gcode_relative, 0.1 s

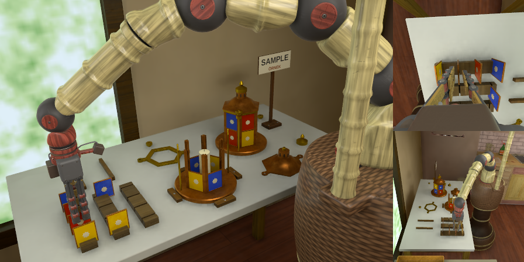R 432 636 852, 1 0 -100, 100 -2 1, 21. Base. Camera -402 743 1444, 78 -45 -43, -52 -86 -5

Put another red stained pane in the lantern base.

G91 G1 X0.0 Y0.0 Z0.0 A0.0 B0.0 C0.0 S0.0
